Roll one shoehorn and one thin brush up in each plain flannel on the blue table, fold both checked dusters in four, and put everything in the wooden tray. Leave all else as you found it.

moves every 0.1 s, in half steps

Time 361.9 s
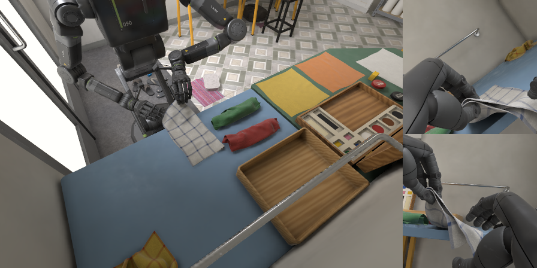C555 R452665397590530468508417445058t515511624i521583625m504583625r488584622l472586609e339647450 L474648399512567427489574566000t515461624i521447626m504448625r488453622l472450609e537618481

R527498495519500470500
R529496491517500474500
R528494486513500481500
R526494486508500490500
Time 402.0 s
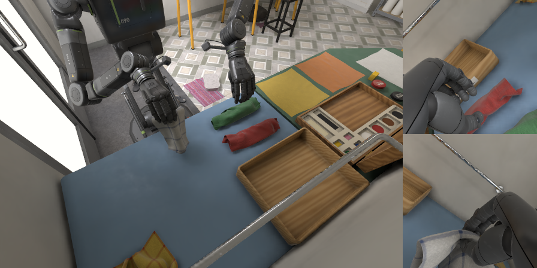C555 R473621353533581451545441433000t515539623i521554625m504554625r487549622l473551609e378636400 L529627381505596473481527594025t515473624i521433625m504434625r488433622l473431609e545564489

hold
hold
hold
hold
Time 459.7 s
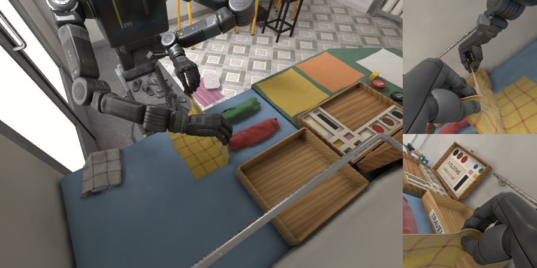C555 R516629341558581498581442496000t515542622i521554625m504553624r487551621l473553609e402615379 L484629393526576441469565570000t516458626i522446627m504451625r488453621l472451609e537581454

hold
R499498502
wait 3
R492504497499500497500 L492504497
R486514493 L486514493500498500500
R479524487 L479522488e477518475
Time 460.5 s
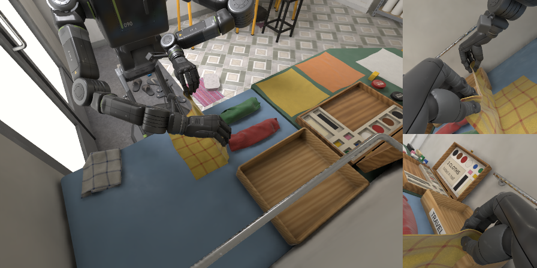C555 R515630340559581497581441497000t515542622i521554625m504553624r487551621l473553609e401616379 L483631392526576441469564570000t516458626i522446627m504451625r488453621l472451609e536583453

R475526485501498498500 L474528485500498500500e472520471
R472530484 L472530484500498500500
R472530482 L473530486500496500500t500489496
R474530485 L473530486t500490497
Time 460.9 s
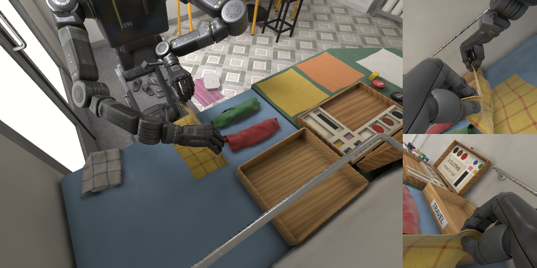C555 R510636337560580498580440497000t515542622i521554625m504553624r487551621l473553609e399619380 L479636389527577441468564569000t516458626i522446627m504451625r488453621l472451609e529588447

R474530485498498499500 L474530485500498500500
R474530485499498497500 L472530484500498500500t500489497
R474530483 L472528484500498500500t500488496i499510497m500503499e474548495
R474530485 L474528485500498500500t500489496i499509497m500502499e477560505
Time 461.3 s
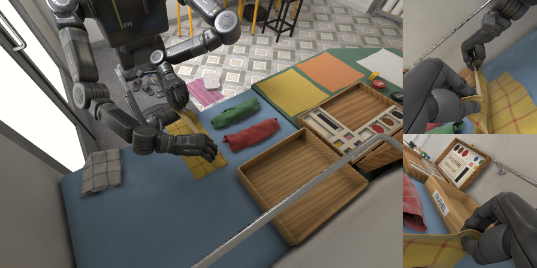C555 R504644333561579499579439498000t515542622i521554625m504553624r487551621l473553609e397621382 L472644385528577442467564569000t516458626i522445627m504451625r488453621l472451609e523596444

R474528485500498500500 L474530485500498500500t500487496i499511497m501504499e477562507
R472530484 L474530485500498500500t500484495i499511496e473558505
R474528483 L472530484500498500500t500483494i499512496m501504498e470554507
R474528485 L474530485500498500500t500482494m500505498e470554509
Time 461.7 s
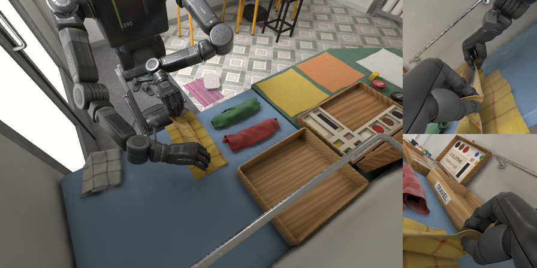C555 R499650329561579499579439499000t515542622i521554625m504553624r487551621l473553609e397622382 L467650381529577443465564569000t517457626i523446627m504451626r488453621l472451609e518608445

R474528485501500498500 L473528486498498499500t500481493i498514495m500506497e469552510
R475528485 L475526487497498501500e470550513
R479522487498498499500 L477522488499498502500t500480493e472544514
R484516490 L484518492500498500500i497514495e477534511
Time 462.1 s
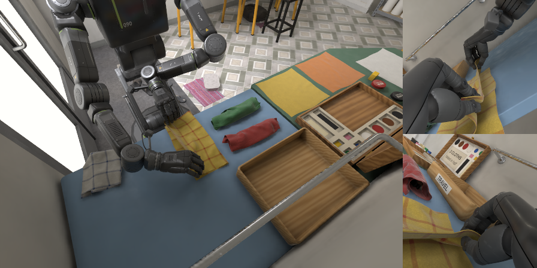C555 R493656326562579500579438499000t515542622i521554625m504553624r487551621l473553609e397622382 L462656378530577444464564568000t517457626i523447627m504452626r488453621l472451609e512618447

R489510494500500500500 L489512496e482524509
R494504498 L494506498e492514506
L497500501t500482494i497513495
Lt499487496i497511496m501504498
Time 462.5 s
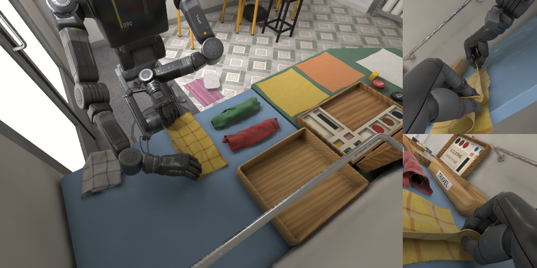C555 R492658324562579500579438499000t515542622i521554625m504553624r487551621l473553609e398621382 L460658377531577444464564567000t517457626i523446627m504452626r488453621l472451609e509622448

Lt499488497i498510497
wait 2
L499498502
Lm500504498
R502498505 L502498505
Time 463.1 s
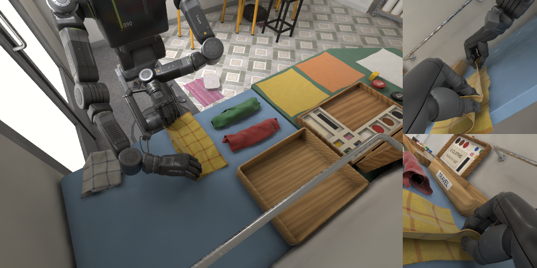C555 R492658324562579500579438499000t515542622i521554625m504553624r487551621l473553609e398621382 L460658377531577443464564567000t516457626i523446627m504452626r488453621l472451609e509622448

R506498506 L506498506
R509498510 L508498509
R510498508 L509498510
R510500508 L509500510
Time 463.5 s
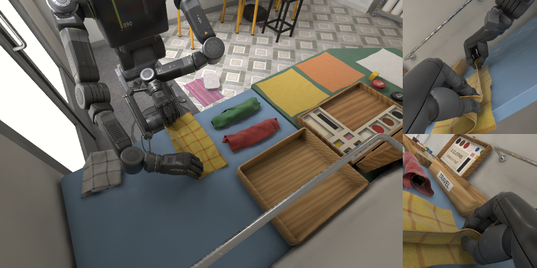C555 R493658326562579500579438499000t515542622i521554625m504553624r487551621l473553609e398622382 L462658378531577443464564567000t516457626i523446627m504452626r488453621l472451609e511622449

R508500507 L508500507e508508513
R504498506 L504498506
L502498505
hold
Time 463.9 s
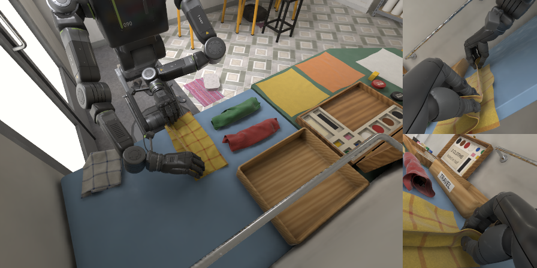C555 R495658326562579500579438499000t515542622i521554625m504553624r487551621l473553609e399622383 L463658379531576443464564567000t516457626i523446627m504452626r488453621l472451609e512623451

hold
hold
hold
R494496498 L494498498
R489496494 L487496494
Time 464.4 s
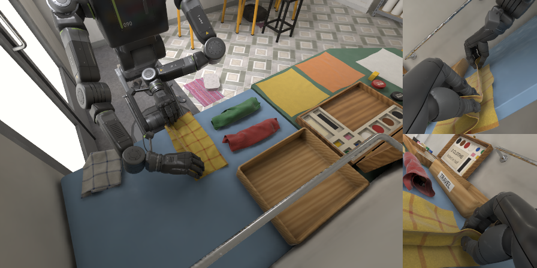C555 R494658326562579500579438499000t515542622i521554625m504553624r487551621l473553609e399622383 L463659378531577443464564567000t516457626i523446627m504452626r488453621l472451609e511623451

R486496491 L484496492
R486496493 L484496492
R491496497
hold
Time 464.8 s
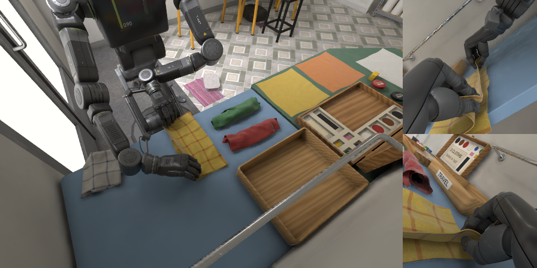C555 R491658324562579500579438499000t515542622i521554625m504553624r487551621l473553609e398621382 L460658376531577444464564567000t516457626i523446627m504452626r488453621l472451609e509624450

R501496503
hold
hold
hold
L499498502
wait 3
Rt501502499i499499499m500502500r500504501l499504500 Lt499495498i498505498m500498499r499495501l499495501
Rt500492501i500506500m500508501r500509500l499508500 Lt499507499i499493500m500488500r500490500l499488501
Rt500486502i500511500m500513501r500514500l498514500 Lt499515499i499489499m500484500r499478502l499481501
